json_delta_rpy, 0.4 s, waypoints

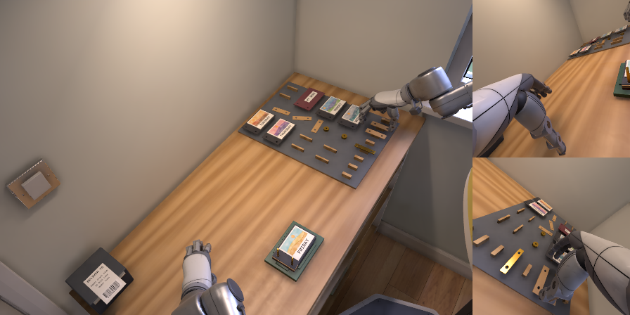R 261 -556 74, 2 0 -100, 96 -29 2, 76, tips 11 5 134, 26 96 135, 7 97 136, -10 44 71. L 610 85 67, 5 -33 -94, -53 79 -31, 104, tips 9 10 133, 25 -112 135, 6 -113 135, -11 -113 131. Base. Camera 342 416 956, 28 -60 -75, -94 -33 -9

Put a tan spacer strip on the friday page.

{"right": {"position": {"x": -6.2, "y": -7.1, "z": -9.8}, "rotation": {"roll": -0.2, "pitch": 0.1, "yaw": -0.1}, "thumb": {"thumb_x": -0.5, "thumb_y": 0.0, "thumb_z": -0.1}, "index": {"index_x": 0.0, "index_y": -0.5, "index_z": 0.0}, "middle": {"middle_x": 0.0, "middle_y": 0.2, "middle_z": 0.0}, "ring": {"ring_x": -0.5, "ring_y": 0.1, "ring_z": -0.4}}, "left": {"position": {"x": 0.4, "y": 0.1, "z": -0.2}}, "base": {"forward": -0.1, "left": 0.0, "turn_left": 0.0}}
